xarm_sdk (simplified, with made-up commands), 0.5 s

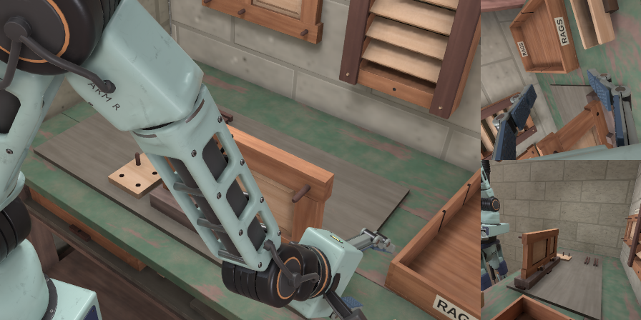R 278 -442 235, 67 -39 -63, -58 27 -77, 88. Base. Camera -294 -431 878, 74 24 -62, 32 -95 2
arm.set_servo_cartesian([277.6, -442.1, 235.1, -129.3, -2.7, -118.0])
arm.set_gripper_position(540)
base.move(0.0, 0.0, 0.0)

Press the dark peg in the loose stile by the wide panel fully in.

arm.set_servo_cartesian([348.7, -445.8, 242.4, -146.8, -10.0, -123.4])
